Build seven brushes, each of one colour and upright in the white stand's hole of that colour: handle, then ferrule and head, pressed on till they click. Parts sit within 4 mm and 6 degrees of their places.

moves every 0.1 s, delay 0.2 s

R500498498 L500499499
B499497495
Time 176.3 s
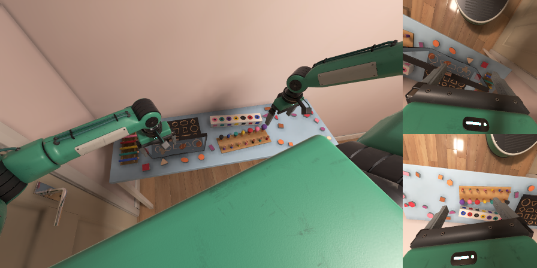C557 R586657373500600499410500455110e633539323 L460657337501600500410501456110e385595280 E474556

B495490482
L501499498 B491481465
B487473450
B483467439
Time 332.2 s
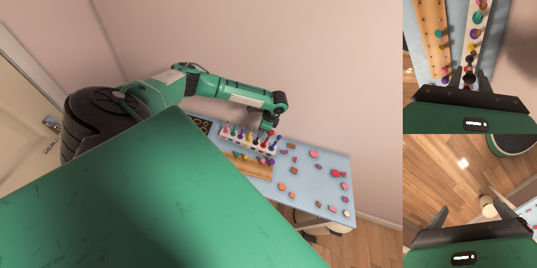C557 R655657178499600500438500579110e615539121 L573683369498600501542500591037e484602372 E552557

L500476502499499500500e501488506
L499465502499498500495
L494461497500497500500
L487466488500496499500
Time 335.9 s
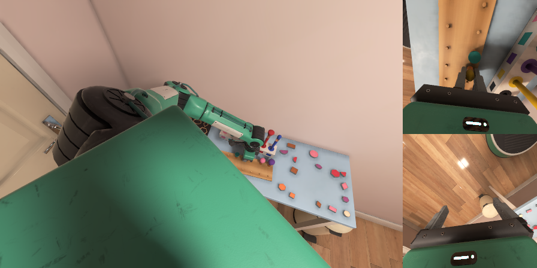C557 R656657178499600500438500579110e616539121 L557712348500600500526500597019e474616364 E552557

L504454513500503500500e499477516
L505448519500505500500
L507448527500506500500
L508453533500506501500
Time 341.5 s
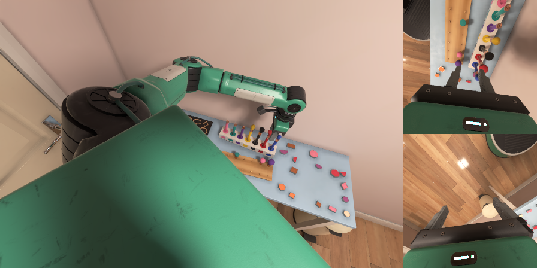C557 R655657178499600500438500579110e615540121 L579667353500600500527500596044e488600372 E552557

L512556482
L508544488
L504529493
L501514498
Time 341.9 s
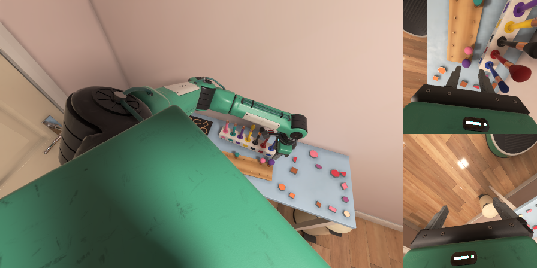C557 R655657178499600500438500579110e616540121 L587689342500600500526500597044e498611362 E552557

hold
L498500500
hold
hold
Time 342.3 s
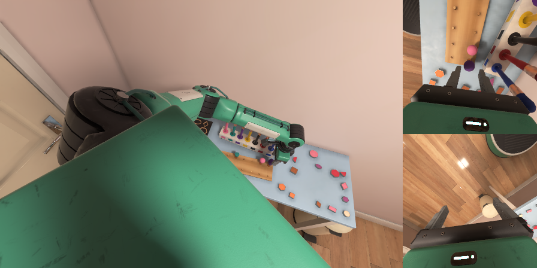C557 R655657178499600500438500579110e615539121 L588698340500600500526500597044e500615358 E552557

hold
hold
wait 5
L499502500500499500500
L499507500e504501498
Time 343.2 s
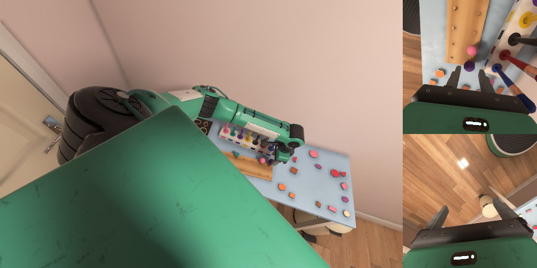C557 R655657178499600500438500579110e616540121 L588698340500600500526500597044e500615358 E552557

L498515499e505503495
L498521500
L498525500
L499524500
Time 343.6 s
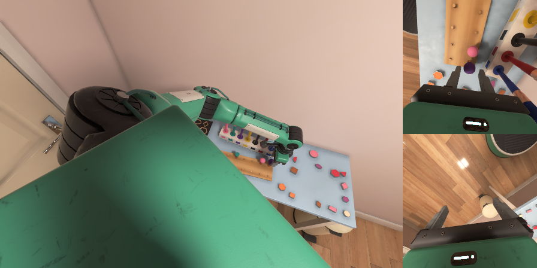C557 R655657178499600500438500579110e615540121 L588702340500600500525500597044e501615357 E552557

L499518499
L499512500
hold
L498502500500500499460
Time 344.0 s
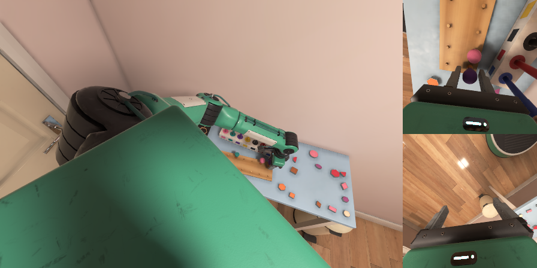C557 R655657178499600500438500579110e615539121 L588711339500600500525500597044e503619353 E552557

L499500500500500500460
L498500500500500500469
hold
L498499501
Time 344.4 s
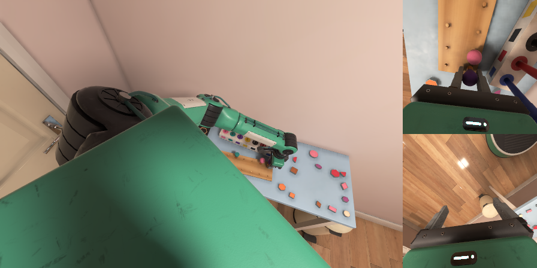C557 R655657178499600500438500579110e616539121 L588712339500600500525500597030e503620352 E552557

L499495501
L499489500
L499474501500502500500
L497460504500505500500
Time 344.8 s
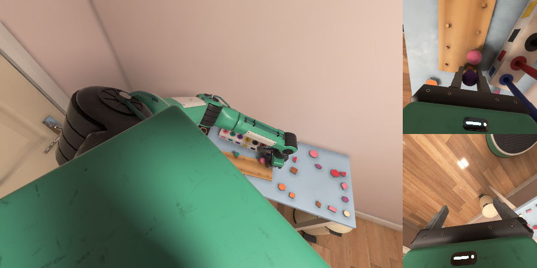C557 R655657178499600500438500579110e615539121 L588711340500600500525500597030e503620352 E552557

L491448511500507500500e488477526
L482444517499507500500e481473530
L473445524499506501500
L466449530499505501500
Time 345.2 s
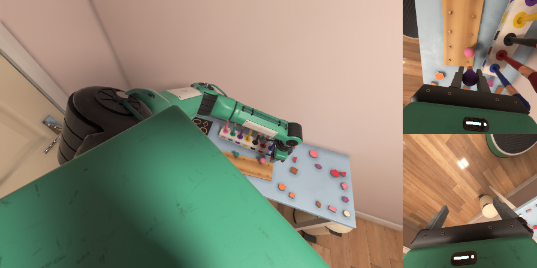C557 R655657178499600500438500579110e615539121 L586694343501600501532499595030e499613360 E552557

L460456534
L457461537500502500500
L454469540500502500500
L455478543500503501500
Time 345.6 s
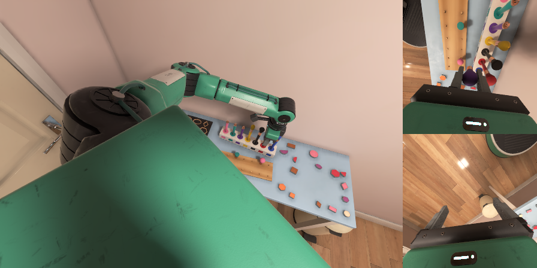C557 R655657178499600500438500579110e615539121 L572674355500600500538500593030e484602372 E552557

L464496543e467484509
L474512539500501500500e480492504
L487520528500501500500
L496518516500501500500
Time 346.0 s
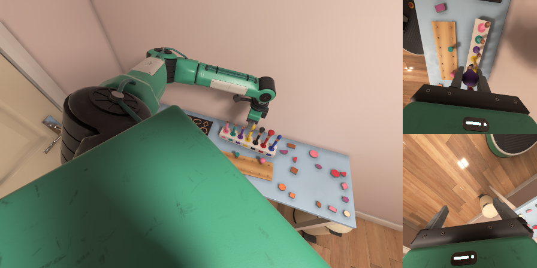C557 R656657178499600500438500579110e616539121 L556668372500600500541500591030e466594378 E552557

L500511505
L499504501
hold
hold
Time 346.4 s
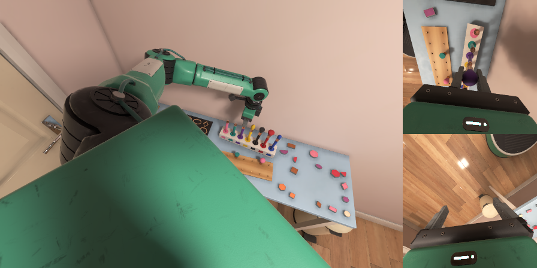C557 R656657178499600500438500579110e615539121 L554675378500600500542500591030e464594377 E552557

hold
hold
L499499500
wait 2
L499502500
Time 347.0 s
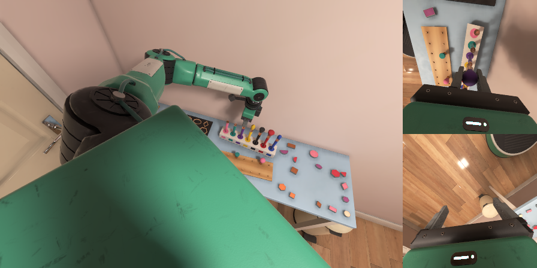C557 R656657178499600500438500579110e616539121 L554675378500600500542500591030e464594378 E552557

L499506500
L500511500
L500513501
L499513501
L499512500
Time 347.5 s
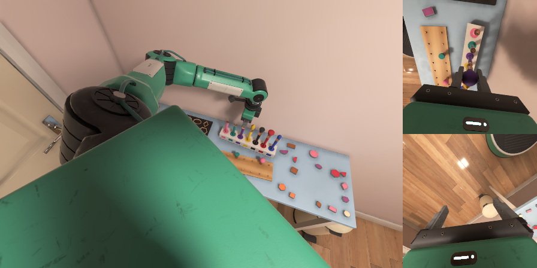C557 R656657178499600500438500579110e616539121 L554677378500600500542500591030e465596377 E552557

L499510499
L498508499
L498506500
L498504500500500500515
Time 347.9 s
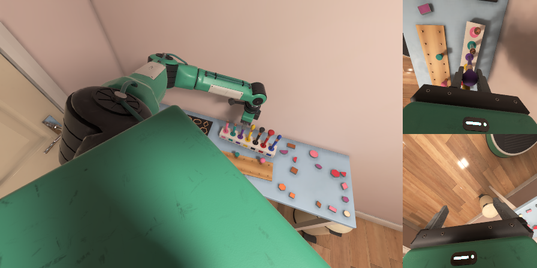C557 R656657178499600500438500579110e616540121 L555682379500600501542500591030e466598377 E552557

L498504500500500500513
hold
hold
hold
